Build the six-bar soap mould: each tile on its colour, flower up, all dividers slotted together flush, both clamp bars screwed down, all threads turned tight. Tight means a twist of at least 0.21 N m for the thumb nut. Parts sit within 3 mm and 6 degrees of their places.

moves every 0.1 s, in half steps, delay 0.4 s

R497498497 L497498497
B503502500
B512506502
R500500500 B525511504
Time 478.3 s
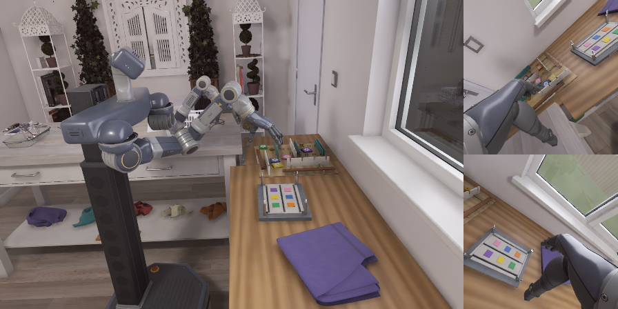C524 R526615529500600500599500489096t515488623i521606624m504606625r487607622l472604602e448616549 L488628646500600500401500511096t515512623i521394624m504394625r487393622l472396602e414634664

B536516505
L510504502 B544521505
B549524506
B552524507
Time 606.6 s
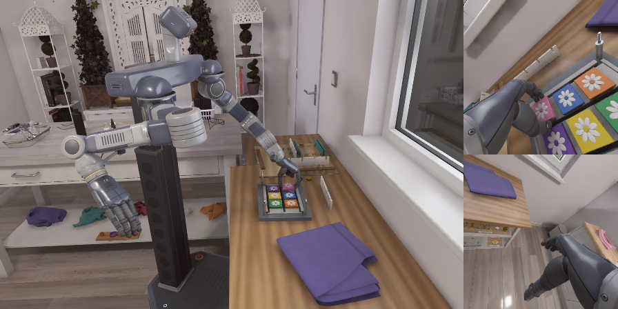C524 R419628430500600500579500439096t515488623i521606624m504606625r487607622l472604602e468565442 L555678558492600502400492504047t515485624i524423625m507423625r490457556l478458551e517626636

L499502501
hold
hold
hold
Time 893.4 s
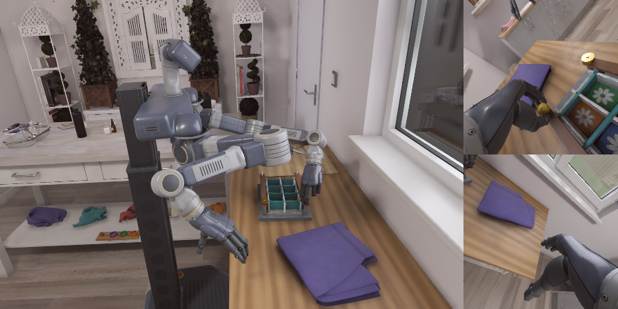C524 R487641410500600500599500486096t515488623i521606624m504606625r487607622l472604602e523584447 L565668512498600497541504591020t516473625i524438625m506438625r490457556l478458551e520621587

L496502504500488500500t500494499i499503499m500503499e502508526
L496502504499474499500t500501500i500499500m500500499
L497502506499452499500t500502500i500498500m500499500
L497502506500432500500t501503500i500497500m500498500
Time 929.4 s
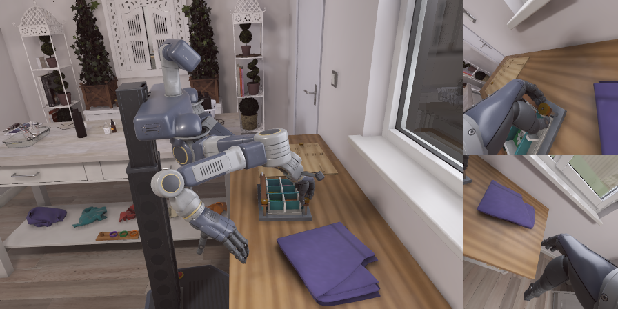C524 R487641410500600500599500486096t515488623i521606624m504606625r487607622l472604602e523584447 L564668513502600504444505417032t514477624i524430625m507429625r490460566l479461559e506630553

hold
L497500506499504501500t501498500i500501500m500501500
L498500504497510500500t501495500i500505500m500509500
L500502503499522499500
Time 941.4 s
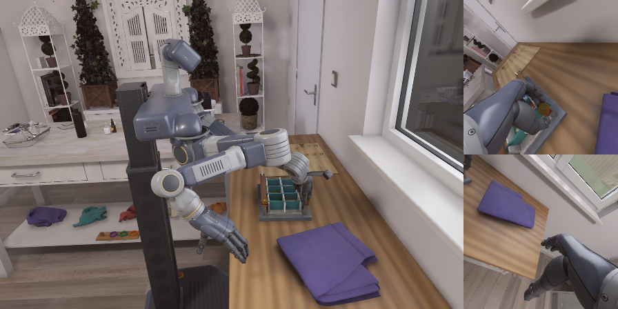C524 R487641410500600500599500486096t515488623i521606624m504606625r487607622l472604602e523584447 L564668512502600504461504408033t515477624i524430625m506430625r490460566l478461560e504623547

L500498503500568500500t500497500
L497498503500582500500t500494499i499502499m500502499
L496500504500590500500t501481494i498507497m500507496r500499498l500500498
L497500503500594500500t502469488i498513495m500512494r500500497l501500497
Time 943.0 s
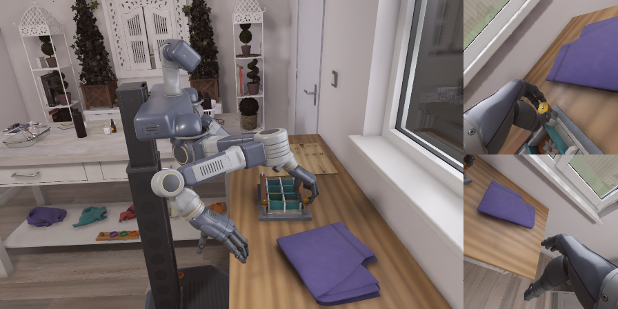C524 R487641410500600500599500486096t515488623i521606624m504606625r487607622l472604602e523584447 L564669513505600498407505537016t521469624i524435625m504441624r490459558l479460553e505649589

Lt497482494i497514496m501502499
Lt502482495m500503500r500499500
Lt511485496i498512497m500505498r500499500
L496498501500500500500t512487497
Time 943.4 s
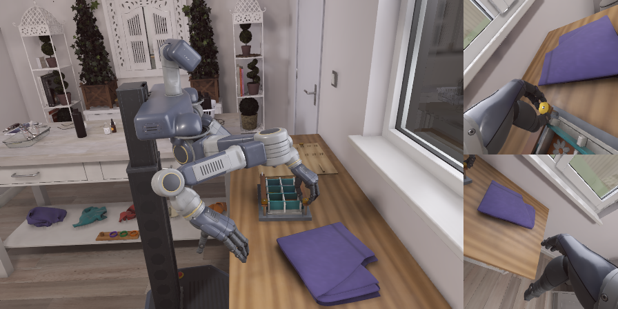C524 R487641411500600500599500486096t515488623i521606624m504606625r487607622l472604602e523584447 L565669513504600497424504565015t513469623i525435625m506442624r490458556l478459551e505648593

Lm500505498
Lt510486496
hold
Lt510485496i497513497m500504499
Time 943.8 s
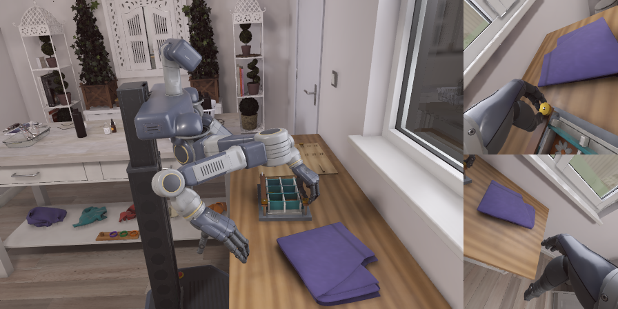C524 R487641411500600500599500486096t515488623i521606624m504606625r487607622l472604602e523584446 L566669513503600497425505566007t505463621i524437625m506444623r490457556l478458551e506647594

L499498501500500500500
hold
Lt509484495i497515495m500504498
hold
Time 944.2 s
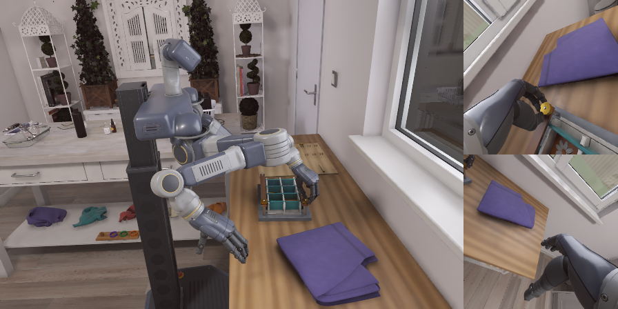C524 R487641410500600500599500486096t515488623i521606624m504606625r487607622l472604602e523584446 L566669513504600496426505567006t507463622i525437626m506447623r490457556l478458551e506648594

hold
L493498498501488501500t509486496i497513496m500502499
L489498494501476501500t508498500i498504498m500492502r500501504l501502502
L489498491500474500500t508512502i500494499m500486502r500504505l501502506
L492498494500474500500t507518502i500489499m500480503r500502508l501502507
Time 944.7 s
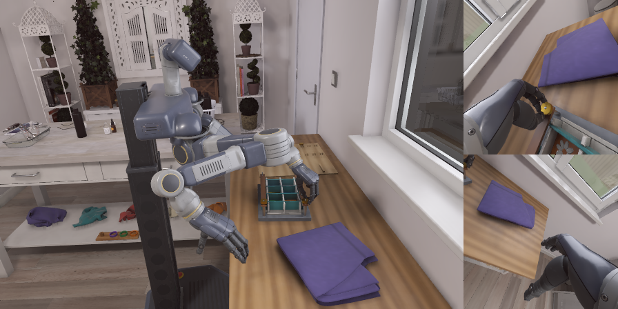C524 R487641410500600500599500486096t515488623i521606624m504606625r487607622l472604602e523584446 L566669513504600496426505567004t507462622i525437626m506449622r490457556l478458551e506647594

L490498495500478500500t508519501i500488499m500483501r500501506
L494496497500484500500t508514500i499493500m500490501r500500504l500501504
L499494501t503504500r500500502l500500502
L500490503t500499500l500500501
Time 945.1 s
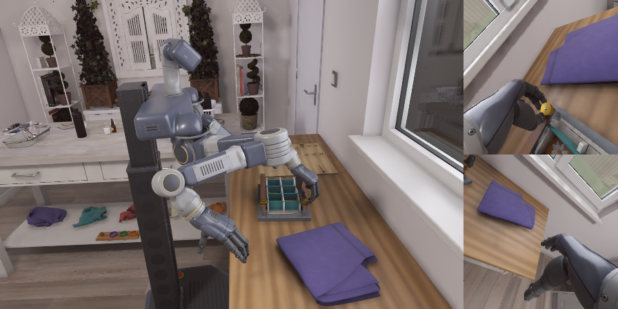C524 R487641411500600500599500486096t515488623i521606624m504606625r487607622l472604602e523584447 L565668513504600497415504552023t510472624i525432625m506436625r490460561l479460556e505648591

L498484504500498500500r500500501
L497478503
L497474500
L499472501
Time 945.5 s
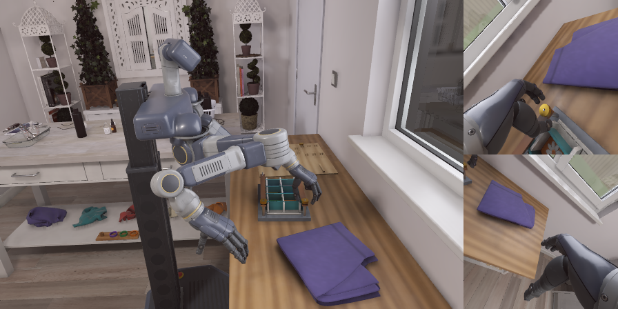C524 R487641410500600500599500486096t515488623i521606624m504606625r487607622l472604602e523584447 L564667512504600498411504546042t516483624i524425625m506426625r490460566l478461560e506648590

L500476503
L499482501
L497488503
L497492503
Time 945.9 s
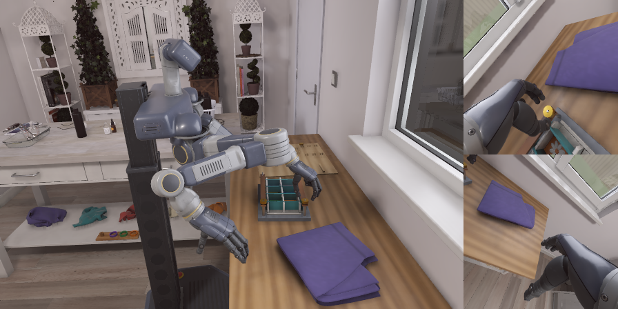C524 R487641410500600500599500486096t515488623i521606624m504606625r487607622l472604602e523584447 L564663512504600498411504545041t515481624i524425625m506426626r490460566l478461560e507646589

hold
hold
L499498501
hold
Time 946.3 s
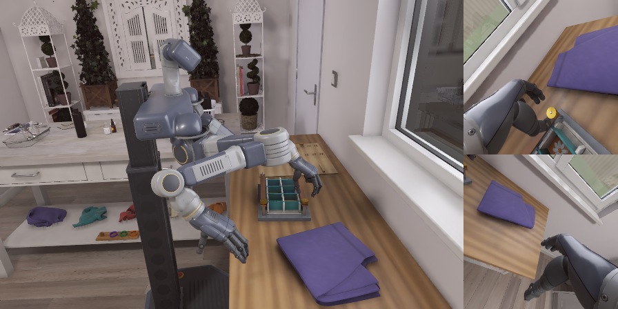C524 R487641410500600500599500486096t515488623i521606624m504606625r487607622l472604602e523584447 L564660512504600498411504545041t515481624i524425625m506426626r490460566l478461560e508644589

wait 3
L497498500
hold
hold
L499500501
hold
hold
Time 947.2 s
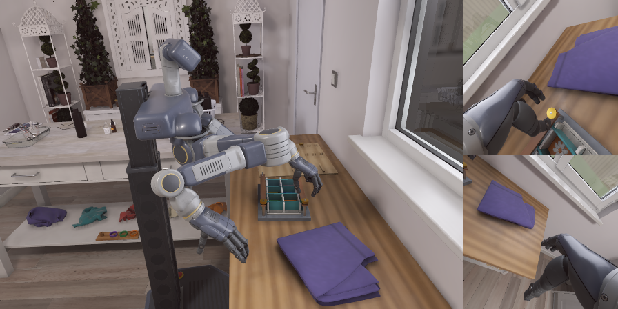C524 R487641410500600500599500486096t515488623i521606624m504606625r487607622l472604602e523584447 L564659512504600498411504545041t515481624i524425625m506426626r490460566l478461560e508644589

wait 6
Le512484510
L499496501e524466527
Le529454535
Le529448535
Le530442533
Le528438528
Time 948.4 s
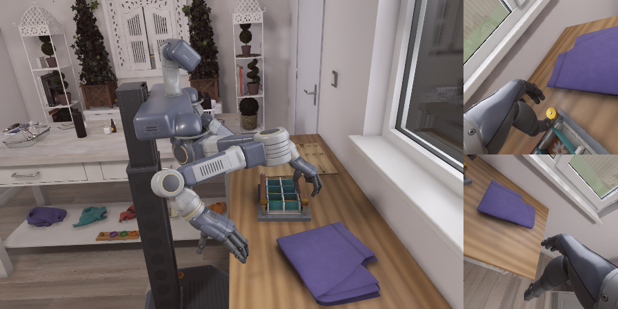C524 R487641410500600500599500486096t515488623i521606624m504606625r487607622l472604602e523584447 L564660512504600498411504545041t515481624i524425625m506426626r490460566l478461560e509643589

Le526436525
Le522432521
Le519428515
Le516426512
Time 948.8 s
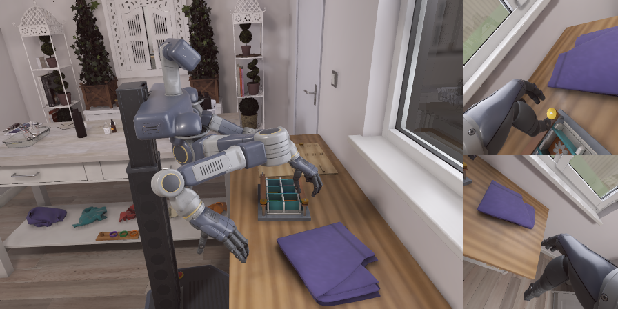C524 R487641410500600500599500486096t515488623i521606624m504606625r487607622l472604602e523584447 L565659512504600498411504545041t515481624i524425625m506426626r490460566l478461560e516632597

Le513432505
hold
hold
hold
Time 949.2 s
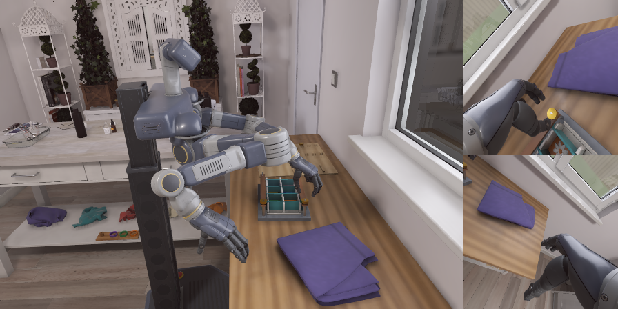C524 R487641410500600500599500486096t515488623i521606624m504606625r487607622l472604602e523584447 L565659512504600498411504545041t515481624i524425625m506426626r490460566l478461560e521617602

hold
L497488514e499490511
L494476532500496500500e497484524
L493478561500488500500e492488542
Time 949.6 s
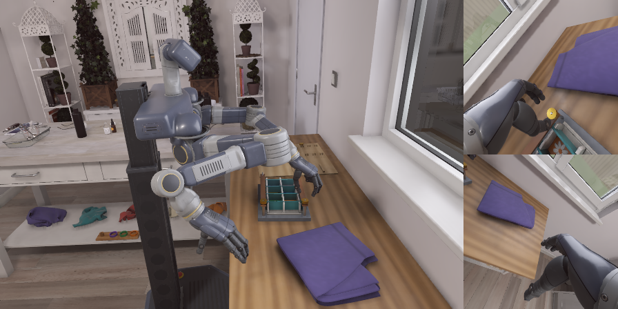C524 R487641410500600500599500486096t515488623i521606624m504606625r487607622l472604602e523584447 L565659512504600498411504545041t515481624i524425625m506426626r490460566l478461560e522608603

L492490586500480500500e484496563
L491502606500476500500e475502580
L490510617501474501500e468506583
L489514621500472503500e459508586
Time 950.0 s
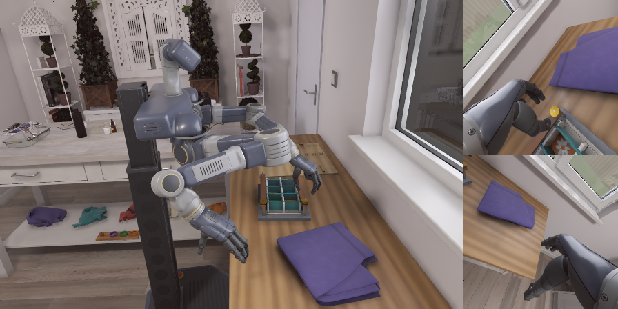C524 R487641410500600500599500486096t515488623i521606624m504606625r487607622l472604602e523584447 L564657515504600498410504544041t515481624i524425625m506426626r490460566l478461560e522606606

L489512621501472501500e454506583
L489512621501472501500e448508577
L489512621501472501500e443508574
L489512621501472501500e437504571
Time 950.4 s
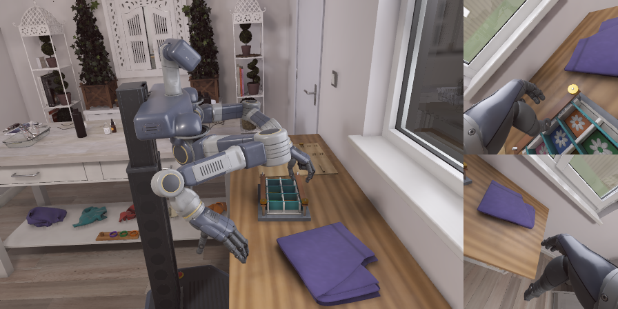C524 R487641411500600500599500486096t515488623i521606624m504606625r487607622l472604602e523584447 L563657537504600499404504528041t515481624i524425625m506426626r490460566l478461560e517606622

L489514621501472501500e435506562
L490514623500472500500e429502559
L491512621500472500500e428504552
L490512620501472501500e428502546
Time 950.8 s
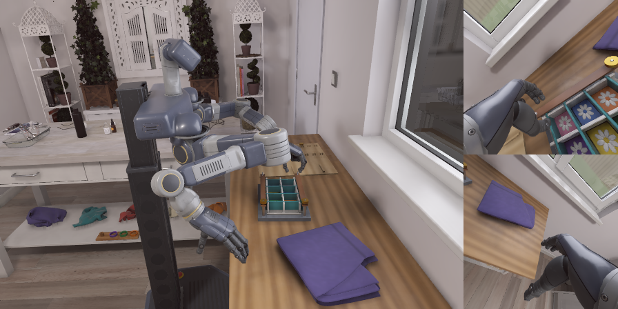C524 R487641410500600500599500486096t515488623i521606624m504606625r487607622l472604602e523584446 L561660564503600499400503506041t515481624i524425625m506426626r490460566l478461560e505608640

L489514621501472501500e427504539
L490512623501472501500e430500534
L491512621499472501500e435498527
L490512620500472500500e440502520
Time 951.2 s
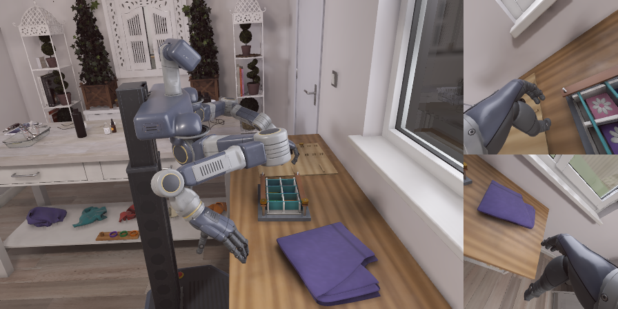C524 R487641411500600500599500486096t515488623i521606624m504606625r487607622l472604602e523584446 L559663594503600500402503482041t515481624i524425625m506426626r490460566l478461560e485609656

L489512621501472501500e444502516
L489514621501472501500e453504511
L490514620500472500500e459504508
L490512620500472500500e463502507
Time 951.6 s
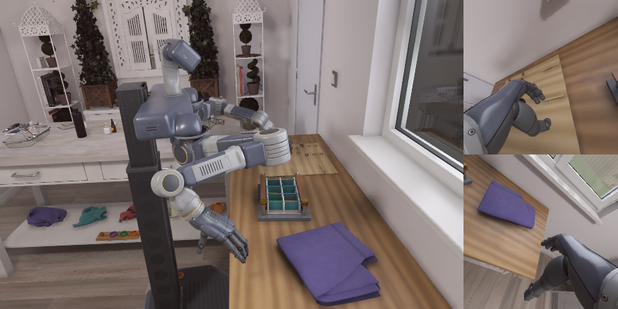C524 R487641411500600500599500486096t515488623i521606624m504606625r487607622l472604602e523584447 L557666621502600500408501461041t515481624i524425625m506426626r490460566l478461560e469609663

L489512621500472500500e471500504
L489512621500472500500e480504502
L489512618500472500500e492508500
L492516607500474500500e499508499
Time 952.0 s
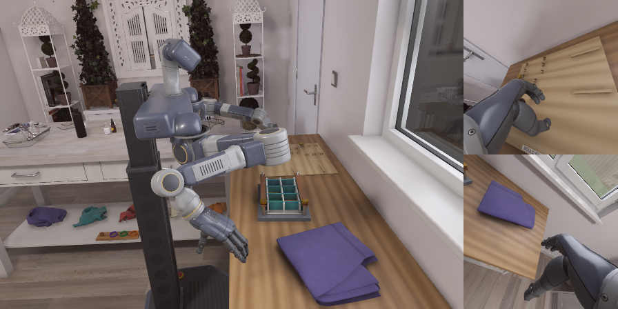C524 R487641411500600500599500486096t515488623i521606624m504606625r487607622l472604602e523584447 L555670648501600500418501442041t515481624i524425625m506426626r490460566l478461560e459610665

L493518593500478500500e504504499
L494522568500486500500
L495524542503492500500
L496518520503496500500
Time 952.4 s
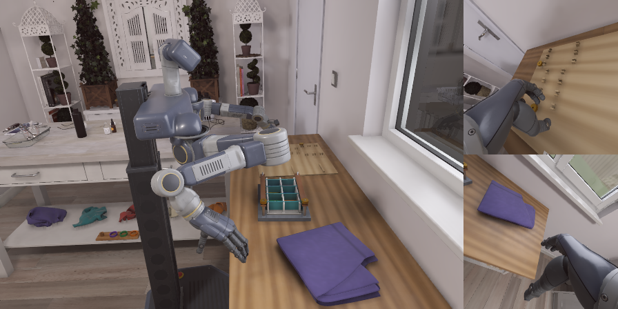C524 R487641411500600500599500486096t515488623i521606624m504606625r487607622l472604602e523584447 L553672672500600500431500428041t515481624i524425625m506426626r490460566l478461560e456611665

L498508504
hold
hold
hold
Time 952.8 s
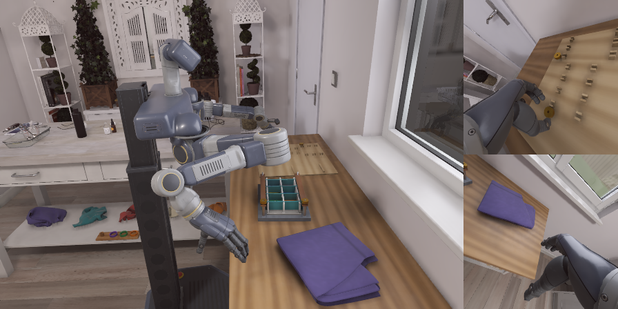C524 R487641411500600500599500486096t515488623i521606624m504606625r487607622l472604602e523584447 L552677688500600500440499420041t515481624i524425625m506426626r490460566l478461560e457613665

hold
hold
L499498499
hold
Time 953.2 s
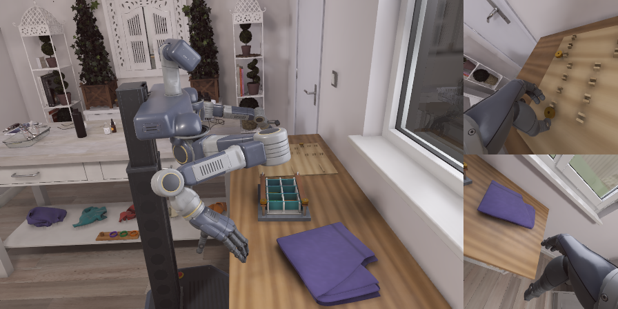C524 R487641411500600500599500486096t515488623i521606624m504606625r487607622l472604602e523584447 L552679688500600500440500420041t515481624i524425625m506426626r490460566l478461560e457613664

hold
hold
L499500499
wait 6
L496504498499498499500
L494512497
L494520497
L496524498
L497520500
L500516500
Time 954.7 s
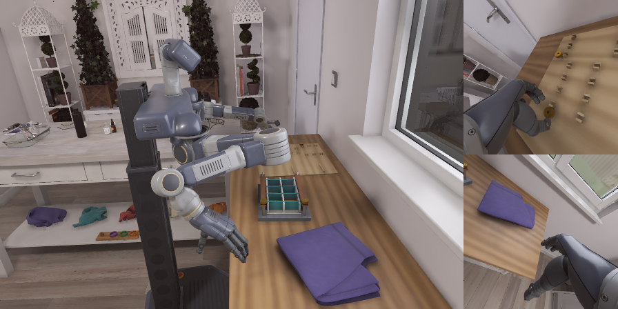C524 R487641411500600500599500486096t515488623i521606624m504606625r487607622l472604602e523584447 L552679688500600500441500419041t515481624i524425625m506426626r490460566l478461560e457614664

L499510499
L499504499
hold
L499500501
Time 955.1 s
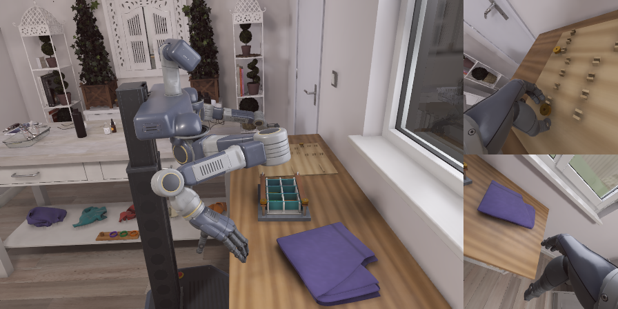C524 R487641411500600500599500486096t515488623i521606624m504606625r487607622l472604602e523584447 L551684688500600500441500419041t515481624i524425625m506426626r490460566l478461560e457617664

hold
hold
L499498499
hold
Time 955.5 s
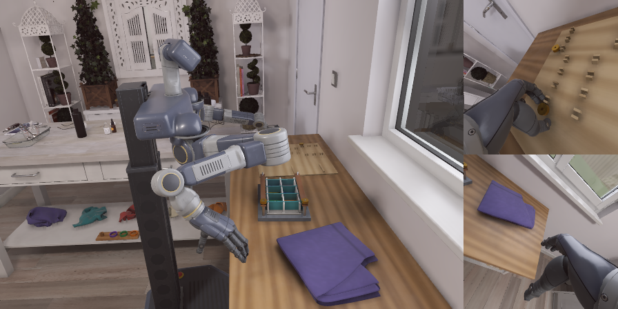C524 R487641411500600500599500486096t515488623i521606624m504606625r487607622l472604602e523584447 L551686687500600500441500419041t515481624i524425625m506426626r490460566l478461560e457618663

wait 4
Lt500496501i500505500m500505500
hold
Lt500496500i500505500m500506500
Lt500495500i500505500m500506500
Lt500495500i500501500m500505500
Lt500495500m500506500
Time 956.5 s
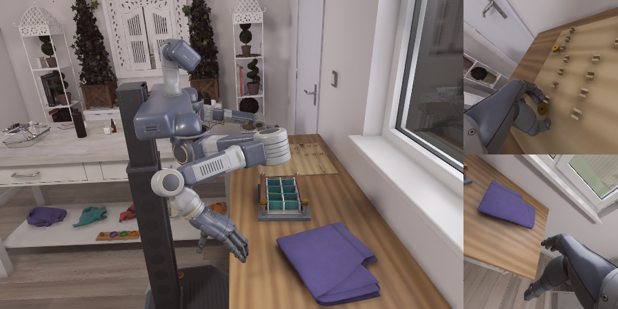C524 R487641411500600500599500486096t515488623i521606624m504606625r487607622l472604602e523584447 L551686688500600500441500419039t515481624i524426625m506427626r490460566l478461560e457618663

Lt500495500i500499500m500506500
Lt500498499i500502499m500501499
Lt500494498i499505499m500502498r500500499l500500499
Lt500490497i499507498m500504497r500500497l501500497
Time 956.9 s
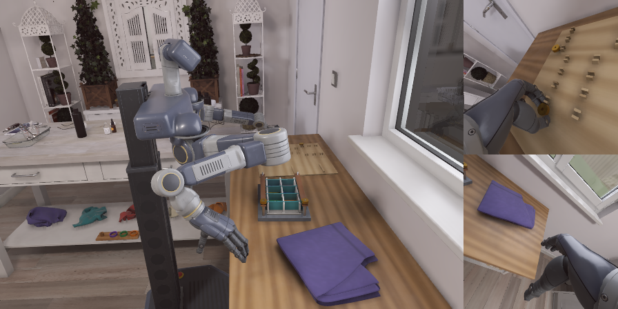C524 R487641411500600500599500486096t515488623i521606624m504606625r487607622l472604602e523584447 L551686688500600500441500419027t515475625i524430626m506435626r490460566l478461560e457618663

Lt500488497i499507499m500506498
Lt500490498m500507498r500500497
Lm500508497r500500497l501500497
hold
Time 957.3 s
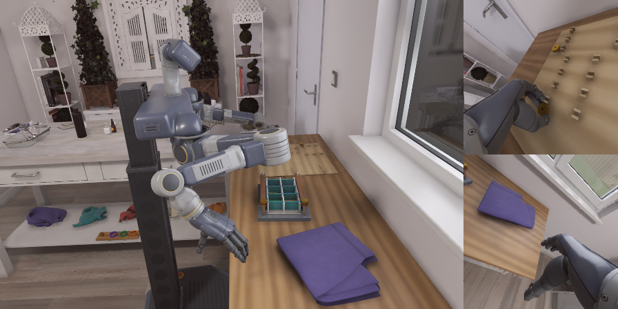C524 R487641411500600500599500486096t515488623i521606624m504606625r487607622l472604602e523584447 L551686688500600500441500419025t515473624i524430625m506436626r490460566l478461560e457618663

Lt499492498r500500497
Lr500499497l500500498
hold
L497494497
